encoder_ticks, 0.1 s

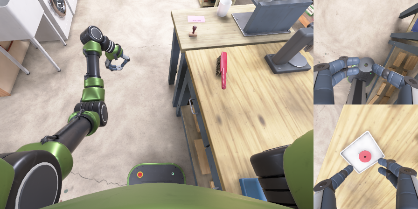R joints 82 56 48 21 -71 146, 219 -936 999, -2 3 -100, -66 75 3, 57, tips 0 -38 145, 12 36 147, -12 36 146. L joints 5 36 74 39 -97 113, 687 199 942, 0 0 -100, 31 -95 0, 24, tips 0 21 128, 12 -20 131, -12 -21 130. Torso joints 623. Base. Camera 97 -5 1609, 46 -1 -89, -2 -100 0
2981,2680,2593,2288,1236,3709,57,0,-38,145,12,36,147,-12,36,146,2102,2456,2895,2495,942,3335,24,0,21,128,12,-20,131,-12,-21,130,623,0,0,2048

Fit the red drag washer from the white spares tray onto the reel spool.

2981,2682,2598,2288,1230,3711,58,0,-38,145,12,36,147,-12,37,146,2102,2458,2900,2496,937,3339,9,0,13,125,12,-15,129,-12,-14,127,611,0,0,2048
